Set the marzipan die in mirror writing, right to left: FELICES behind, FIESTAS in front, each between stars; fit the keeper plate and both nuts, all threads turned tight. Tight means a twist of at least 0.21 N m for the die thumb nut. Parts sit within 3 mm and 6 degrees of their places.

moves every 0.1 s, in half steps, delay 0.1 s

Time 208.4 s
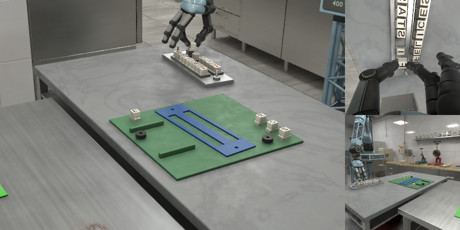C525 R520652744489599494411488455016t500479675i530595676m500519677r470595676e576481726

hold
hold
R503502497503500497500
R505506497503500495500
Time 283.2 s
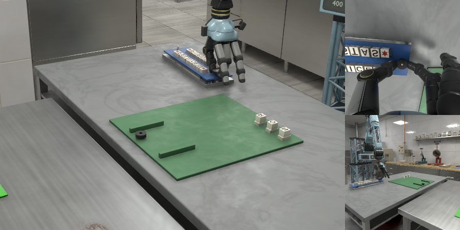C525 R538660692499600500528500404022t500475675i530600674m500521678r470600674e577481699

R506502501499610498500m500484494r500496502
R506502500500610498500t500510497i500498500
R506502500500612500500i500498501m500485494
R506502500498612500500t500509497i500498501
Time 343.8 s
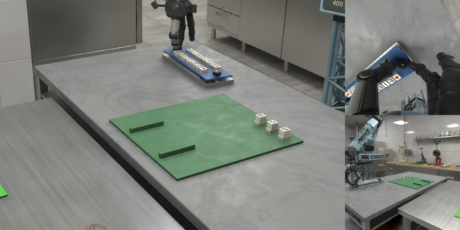C525 R506658755500600500508500600028t500474675i530595676m500525677r470595676e559505695

R500500502500408500500m500499500
R500500500500406500500e508478543
R500498500500404502500
R501498502498402501500i500507497r500507497
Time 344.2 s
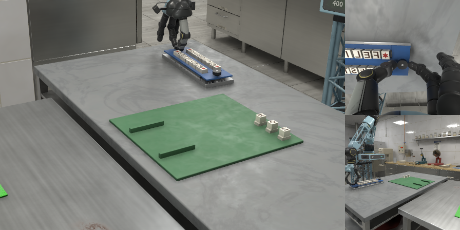C525 R506658756500600500441500581028t500474675i530595676m500525677r470595676e561500706

R500498502498400500500t500499500i500510495m500501500r500510495
R500500500500398500500e507486547
R500500500500396500500
R502500500500394500500
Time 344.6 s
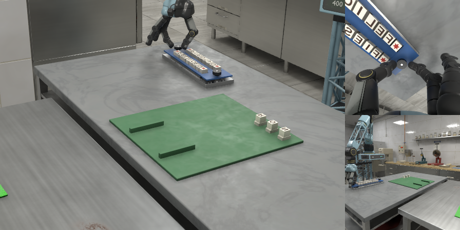C525 R506658756500600500401500516030t500473675i530604671m500525677r470604671e563496717

R500500502500394500500
R500500502500394502500
R500500500500394502500
R502504500500396500500
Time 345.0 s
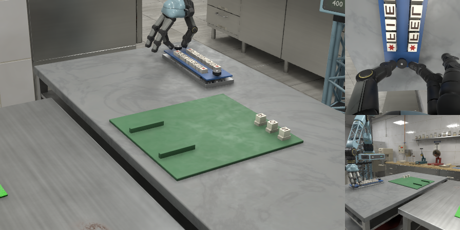C525 R506658756500600500420500440030t500472675i530605671m500526677r470605671e565493729

R500508500500398500500t500501499
R500508500498430500500t500501500i500505497r500505497
R500502500498472500500t500499500i500512492r500512492
R500500498i500513492m500500501r500512492
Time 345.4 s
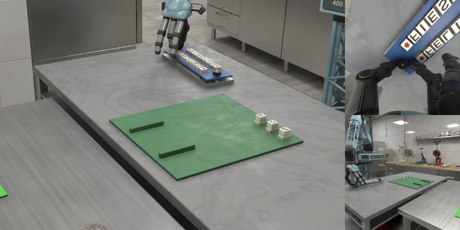C525 R506660756501600500460500408029t500473675i530609668m500526677r470609668e567494738

Ri500510493r500510493
Ri500505496r500506496
Rt500499501
Rt500501501i500506495m500497500r500506495
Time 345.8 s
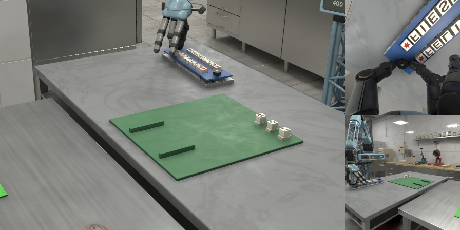C525 R506659756500600499460500408031t500472675i530619662m500526678r470620661e567494738

Rt500504501m500495500
R502502499500518500500e497500481
R503502497500560500500t500507498i500499500m500489497r500500499
R501502496500596500500t500513495i500495504m500478491r500493505
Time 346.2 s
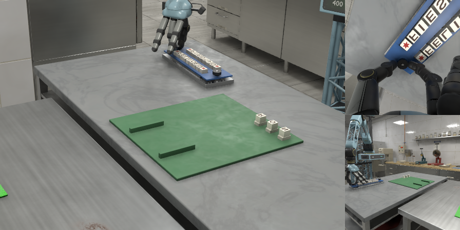C525 R506659756500600500443500418025t500475676i530624658m500523678r470624658e566494734

R500502498500610500500t500512495i500493506m500481492r500493506
R500502498500612498500t500512496i500492506m500482493r500492506
R500502498500612498500t500512496i500492506m500481493r500492506
R499502498500612500500t500513496i500492506m500479493r500492506
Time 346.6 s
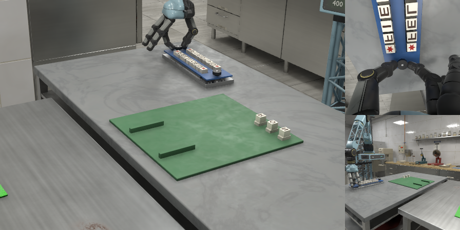C525 R506660756501600500401501487022t500476675i530615665m500521678r470615665e563496722

R500502498500608500500i500492505m500479492r500492505
R499502498500606500500i500492505r500492505
R499502498500604500500i500492505m500481493r500492505
R499502498500602500500t500512496i500492505m500482493r500492505e489524437
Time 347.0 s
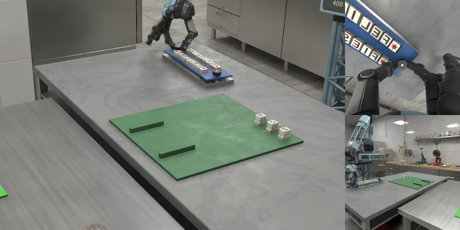C525 R507659756500600499421501562022t500476675i530606671m500521678r470605671e561499711

R499502498502598499500i500492505m500482494r500492504
R499502498502596499500m500483494r500493504
R499502498500596500500r500494503
R499502498500594500500t500511496
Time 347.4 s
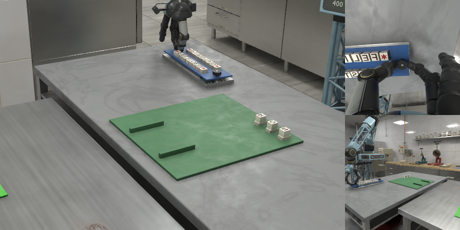C525 R507659756500600499483501599022t500476675i530598675m500521678r470597675e559504699

R499502498500592500500
R499504498500592500500
R499504498500594500500e492534450
R499504496500592498500e492544440
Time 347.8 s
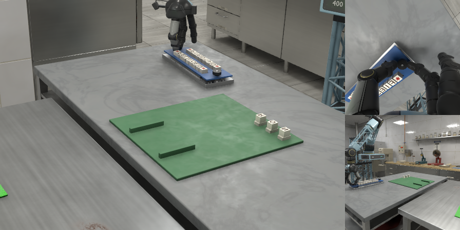C525 R507659756500600499550501587022t500476675i530598676m500521678r470595676e557510689

R499504496500590498500
R499504498500588500500
R500504498500586500500t500512496m500481493e495532464
R500504498500584500500
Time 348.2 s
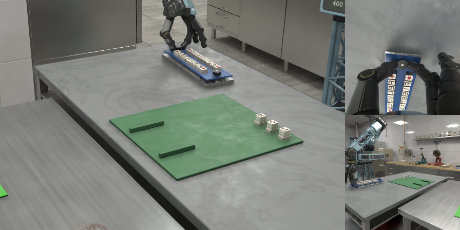C525 R507659755500600499593500538022t500476675i530598676m500521678r470595676e556517680

R499504498500558500500
hold
hold
R500504498500500498500
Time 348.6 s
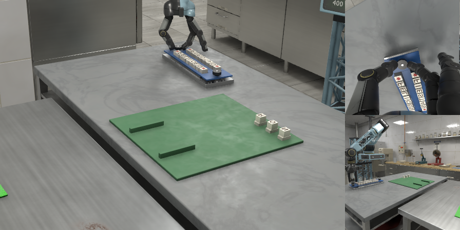C525 R506659755500600500599500513022t500476675i530598676m500521678r470595676e556520678

Rt500513496m500480493
R500504498500500500500
hold
Rt500511497m500483494
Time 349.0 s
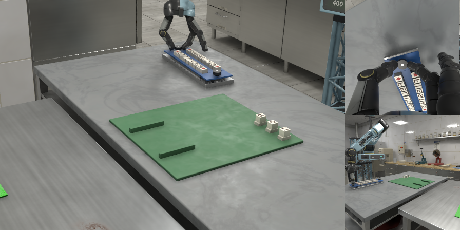C525 R507659755500600500599500513022t500476675i530598676m500521678r470595676e556520678

R500502498500488500500t500505499m500493498
R500500498500474500500t500499500m500500501
R500498498500450498500m500501500
R499494498500424498500
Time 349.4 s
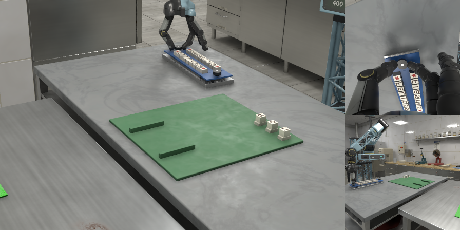C525 R507659755500600500595500532025t500474676i530598676m500523679r470595676e556517679

R500494500498412500500t500500499m500501499e507458547
R500494502498410501500t500498499m500501499e509448562
R499496504500410502500
R498498500500410500500t500498500
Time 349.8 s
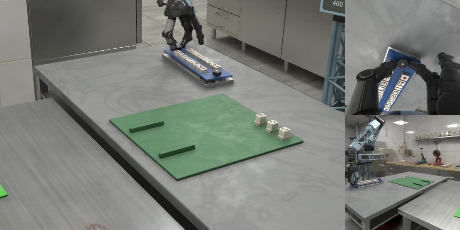C525 R506658756500600500554500584028t500473675i530598676m500525678r470595676e558508690

R499500498500408500500i500506497m500501500r500507497
R500500502500408500500i500513492r500514492
R500498502500408500500
R500500498498406500500i500510494r500511494
